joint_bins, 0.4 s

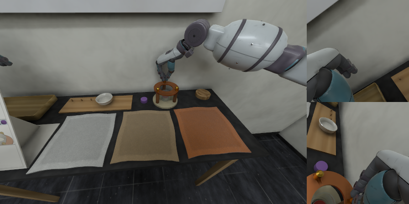R joints 126 49 -79 104 89 -62 -6, 779 -119 128, 11 -6 -99, 51 86 1, 0, tips 20 50 153, 30 64 155, 5 61 154. L joints 79 69 0 105 71 -101 15, 656 558 260, 0 0 -100, -100 0 0, 119, tips 21 13 152, 30 -130 154, 6 -130 154. Torso joints 278. Base. Head -5 42. Camera 259 -7 414, 74 -6 -67, -9 -100 0

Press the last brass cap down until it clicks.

130 128 130 128 131 123 129 1 127 124 129 128 131 129 128 128 128 126 129 130 129 129 128 128 255 128 128 128 128 128 128 128 128 128 128 128 128 128 128 128
